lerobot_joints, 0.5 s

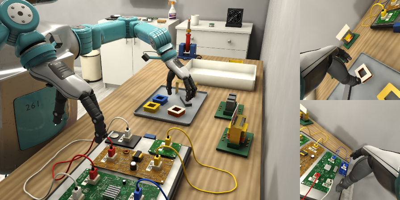R joints 121 49 -75 127 78 -97 76, 488 -172 235, 0 0 -100, 100 0 0, 96, tips 15 -12 123, 21 106 124, 4 106 125. L joints 102 92 -86 129 71 -58 33, 472 369 87, 0 1 -100, -99 16 0, 68, tips 15 -5 124, 22 -88 125, 4 -88 125. Torso joints 165. Base. Camera 848 -512 516, -45 79 -43, 87 49 0
{"right_j1.pos": 121.5, "right_j2.pos": 48.6, "right_j3.pos": -75.4, "right_j4.pos": 126.8, "right_j5.pos": 78.3, "right_j6.pos": -97.0, "right_j7.pos": 75.7, "right_grip.pos": 100, "right_thumb_x.pos": 15.0, "right_thumb_y.pos": -12.0, "right_thumb_z.pos": 123.1, "right_index_x.pos": 21.2, "right_index_y.pos": 105.6, "right_index_z.pos": 124.3, "right_middle_x.pos": 4.0, "right_middle_y.pos": 106.3, "right_middle_z.pos": 125.3, "left_j1.pos": 101.8, "left_j2.pos": 92.2, "left_j3.pos": -86.1, "left_j4.pos": 129.1, "left_j5.pos": 70.6, "left_j6.pos": -58.2, "left_j7.pos": 33.2, "left_grip.pos": 71, "left_thumb_x.pos": 15.1, "left_thumb_y.pos": -5.1, "left_thumb_z.pos": 124.4, "left_index_x.pos": 21.5, "left_index_y.pos": -88.1, "left_index_z.pos": 125.5, "left_middle_x.pos": 3.9, "left_middle_y.pos": -88.3, "left_middle_z.pos": 125.3, "t1.pos": 165.3, "forward.pos": 0.0, "left.pos": 0.0, "turn_left.pos": 0.0}

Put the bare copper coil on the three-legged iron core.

{"right_j1.pos": 121.5, "right_j2.pos": 48.6, "right_j3.pos": -75.4, "right_j4.pos": 126.8, "right_j5.pos": 78.3, "right_j6.pos": -97.1, "right_j7.pos": 75.7, "right_grip.pos": 100, "right_thumb_x.pos": 15.0, "right_thumb_y.pos": -12.0, "right_thumb_z.pos": 123.1, "right_index_x.pos": 21.2, "right_index_y.pos": 105.6, "right_index_z.pos": 124.3, "right_middle_x.pos": 4.0, "right_middle_y.pos": 106.3, "right_middle_z.pos": 125.3, "left_j1.pos": 99.2, "left_j2.pos": 93.0, "left_j3.pos": -88.0, "left_j4.pos": 130.3, "left_j5.pos": 67.8, "left_j6.pos": -54.8, "left_j7.pos": 34.4, "left_grip.pos": 71, "left_thumb_x.pos": 15.1, "left_thumb_y.pos": -4.9, "left_thumb_z.pos": 124.4, "left_index_x.pos": 21.5, "left_index_y.pos": -88.3, "left_index_z.pos": 125.5, "left_middle_x.pos": 4.0, "left_middle_y.pos": -88.9, "left_middle_z.pos": 124.9, "t1.pos": 165.3, "forward.pos": -0.1, "left.pos": 0.2, "turn_left.pos": 0.0}
